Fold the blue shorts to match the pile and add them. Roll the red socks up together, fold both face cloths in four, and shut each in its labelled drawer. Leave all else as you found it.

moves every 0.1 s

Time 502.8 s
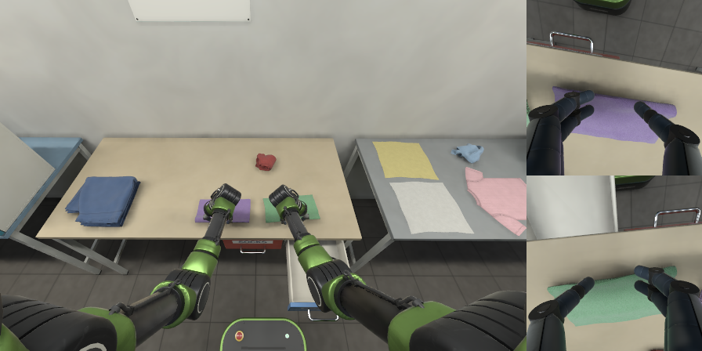C552 R537726364499600507400499498055t500463646i512536647m488535647e547649279 L454723363501600507400502496055t500537646i512464646m488464646e455651275 E500552

L496498505
R498498503499497499500
hold
R500498499
hold
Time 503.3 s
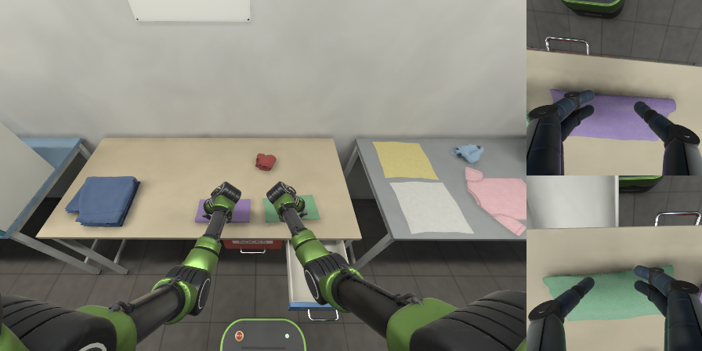C552 R536725366500600505400501493055t500463646i512536647m488535647e545647283 L453723363500600505400500501055t500537646i512464646m488464646e455650277 E500552

hold
hold
hold
R501499498
hold
hold
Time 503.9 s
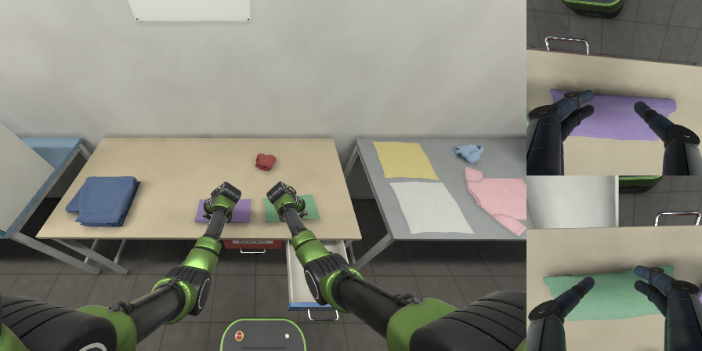C552 R537725366500600505400501493055t500463646i512536647m488535647e545647282 L453723363500600506400500501055t500537646i512464646m488464646e455650277 E500552

hold
hold
B503500500
B513500500
B526499499
B535499499
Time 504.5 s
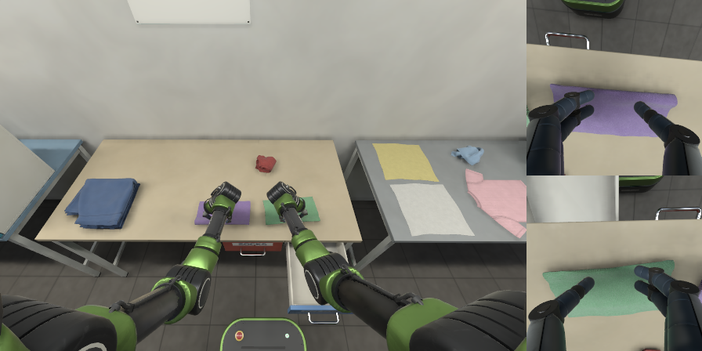C551 R537725368500600506400501493055t500463646i512536647m488535647e545647286 L453723365500600506400500501055t500537646i512464646m488464646e455650280 E500552

B539499499
B538499499
B531499499
B518500500
hold
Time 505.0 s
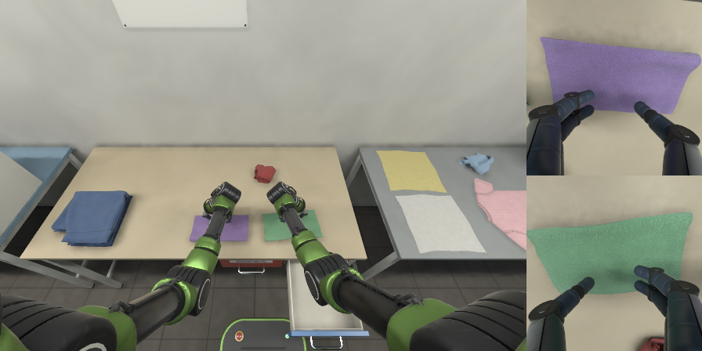C552 R537726364500600505400501494055t500463646i512536647m488535647e545647278 L453724361500600505400500501055t500537646i512464646m488464646e455650273 E500552

hold
hold
hold
hold
hold
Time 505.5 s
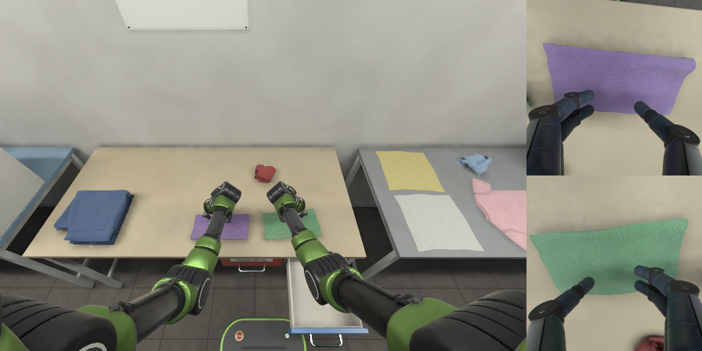C552 R537725367500600506400501493055t500463646i512536647m488535647e545647284 L453723364500600506400500501055t500537646i512464646m488464646e455650279 E500552

hold
hold
hold
hold
hold
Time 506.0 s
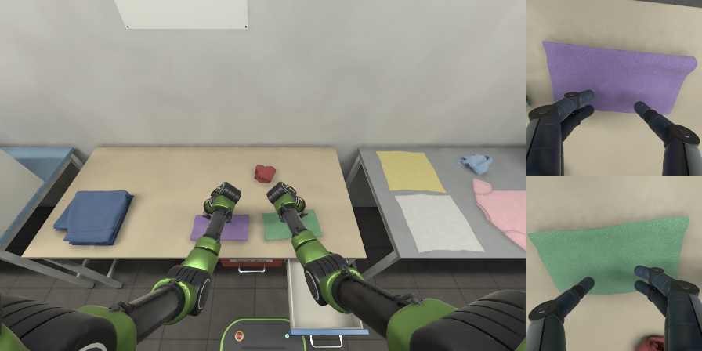C552 R537725366500600505400501493055t500463646i512536647m488535647e545647283 L453723364500600506400500501055t500537646i512464646m488464646e455650277 E500552

hold
R500507500498500500500t500497500i500503500m500503500
R500514500497500501500t500493500i500506500m500507500
R500520499496500501500t500494500m500506500 L500499498
R500522499496500501500
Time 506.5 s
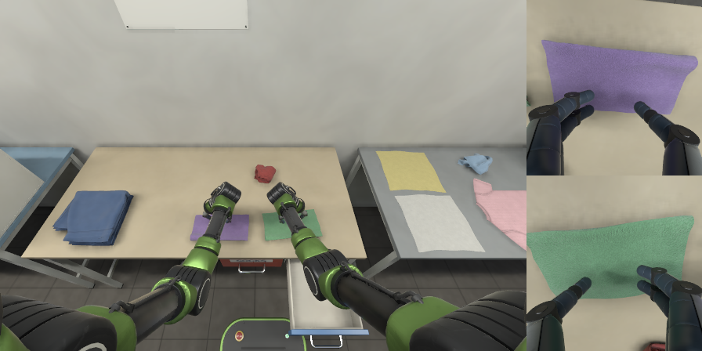C552 R537728366500600503400500493063t500459646i512539647m488540647e544645285 L453723363500600505400500501055t500537646i512464646m488464646e455650277 E500552

R500520500
R500517499
R500514499
R500512499
R501508499
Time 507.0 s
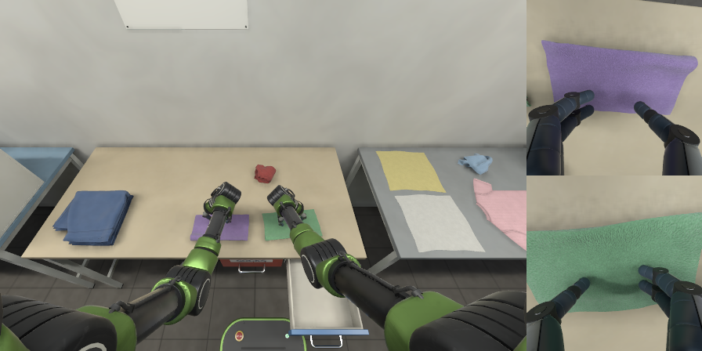C552 R536736366499600500400499493067t500457646i512541647m488542647e543642291 L453723363500600505400500501055t500537646i512464646m488464646e455650276 E500552

hold
R501501499
hold
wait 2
R500500499
R500501499
